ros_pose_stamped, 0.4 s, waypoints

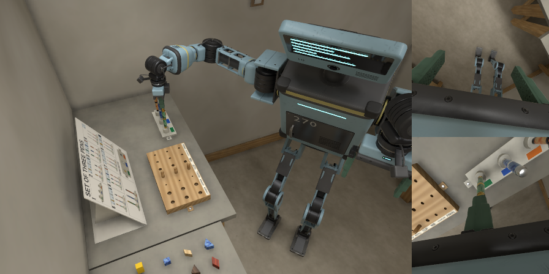R 260 -673 176, 0 0 -100, -85 -53 0, 0. L 484 193 412, 0 0 -100, 0 -100 0, 110. Base. Camera 1069 91 988, -61 -40 -68, -53 85 -2
right_pose: {position: {x: 0.2602, y: -0.6728, z: 0.1757}, orientation: {x: -0.875, y: 0.484, z: 0.000, w: 0.000}}
right_gripper: {position: 0.0000}
left_pose: {position: {x: 0.4837, y: 0.1932, z: 0.4123}, orientation: {x: 1.000, y: 0.000, z: -0.001, w: 0.002}}
left_gripper: {position: 0.1100}
base: {forward: 0.0000, left: 0.0000, turn_left: 0.000}

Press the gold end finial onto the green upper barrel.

right_pose: {position: {x: 0.2577, y: -0.6739, z: 0.1598}, orientation: {x: -0.875, y: 0.484, z: 0.000, w: 0.000}}
right_gripper: {position: 0.0004}
left_pose: {position: {x: 0.4836, y: 0.1932, z: 0.4123}, orientation: {x: 1.000, y: 0.000, z: -0.001, w: 0.002}}
base: {forward: -0.0001, left: -0.0001, turn_left: 0.000}
